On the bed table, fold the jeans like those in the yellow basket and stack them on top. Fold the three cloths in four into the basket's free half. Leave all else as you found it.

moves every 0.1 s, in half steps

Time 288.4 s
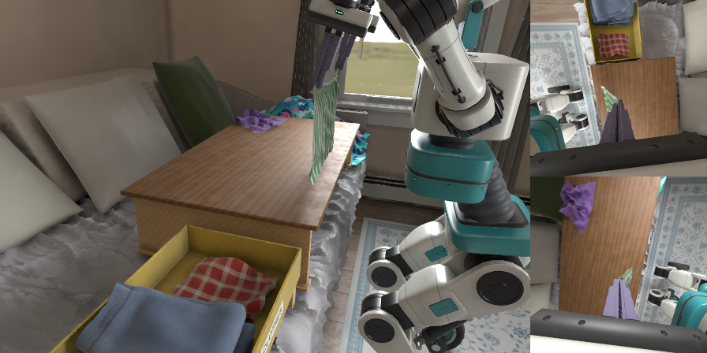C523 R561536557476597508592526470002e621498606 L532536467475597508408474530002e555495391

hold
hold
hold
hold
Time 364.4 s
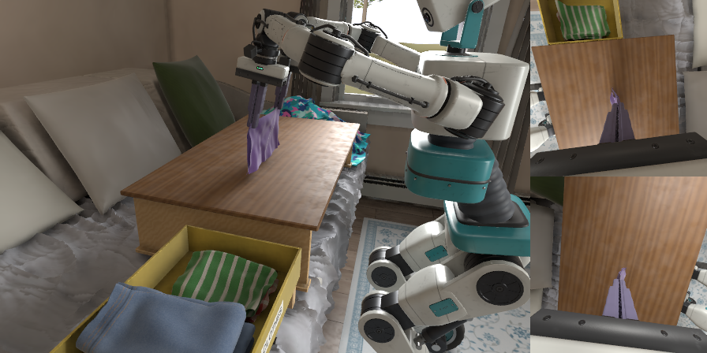C523 R513570559484598505594517470002e589514593 L494570499483598505407482531002e530517426

R503524496 L505526497504500503500
R507526495501500504500 L507526497503500505500
R509528496501500504500 L509528496501500504500
R511530496501500504500 L511530496503500505500e499508482
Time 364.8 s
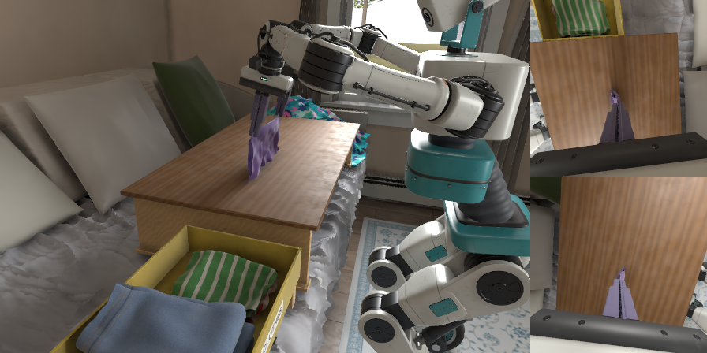C523 R515576558480598507593521469002e590515595 L495576498479598507407478531002e529519422

R513532494501500506500 L513532494503500505500e502504478
R518534491501500506500 L520534493503500505500e500510478
R527536489501500506500 L527536489501500506500e500514476
R533540486503500507500 L533538488501500506500e501514474
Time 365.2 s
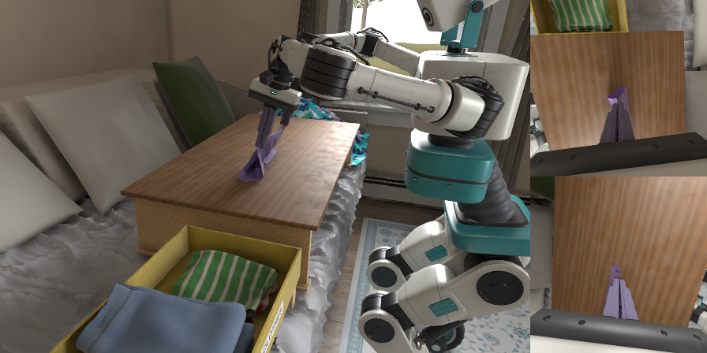C523 R520584556475596508592526470002e593518599 L500584496475596509409473530002e530521417

R537540487503500507500 L535540486503500507500e502512476
R537538487501500504500 L537540487503500505500
R539538487501500504500 L539538485501500504500
R537536489501500506500 L537534487501500504500
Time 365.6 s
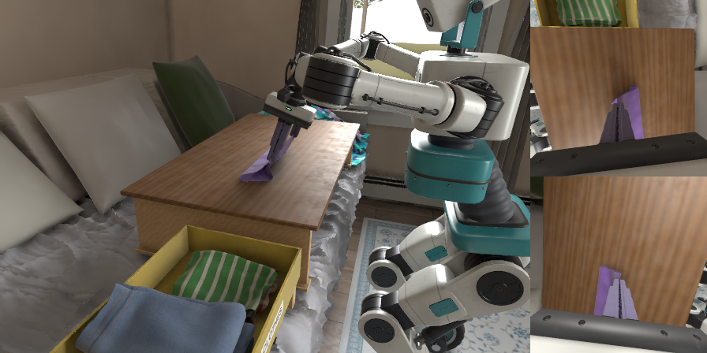C523 R528592553470595510590531470002e597520603 L509592493470595510410469530002e530524412

R535532488501500506500 L537532489501500504500
R533528488501500504500 L534530490501500504500e499520486
R528524491502500502500 L530526493501502504500e493570493
R524520492502500502500e502506502 L524520492501500504500e493612493
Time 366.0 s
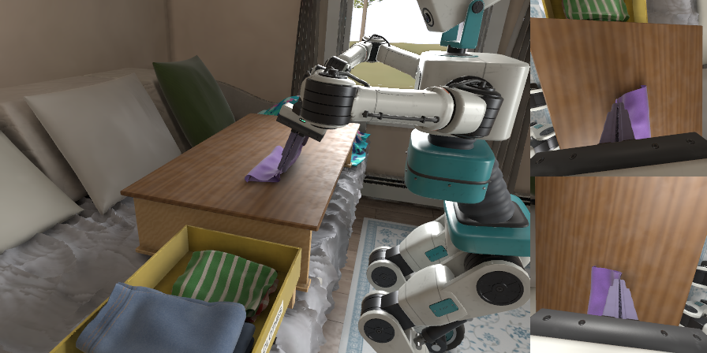C523 R535598551467594510589535471002e599523605 L516598491467594512411465530002e530532409

R524520492501500504500e504502503 L522520490501498504500e501612496
R528522491501500504500 L525522488501500506500e508602501
R532524490501500504500 L530524489501500506500e513596507
R532522490503500505500 L530522489501500506500e516582503
